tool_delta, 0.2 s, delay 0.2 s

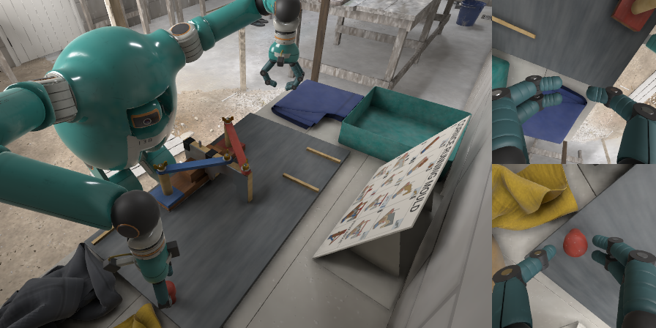R -176 606 296, 0 100 -1, -31 1 95, 48, tips 0 -33 145, 12 32 146, -12 32 146. L 104 482 889, -1 100 -1, -96 -1 28, 28, tips 0 24 129, 12 -22 131, -12 -22 131. Base. Camera 686, -1 67 74, 100 2 0

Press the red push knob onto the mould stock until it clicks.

R500500515500500500499t500500500i500500500m500500500 L500500500500500500501t500500500i500500500m500500500 B500500500
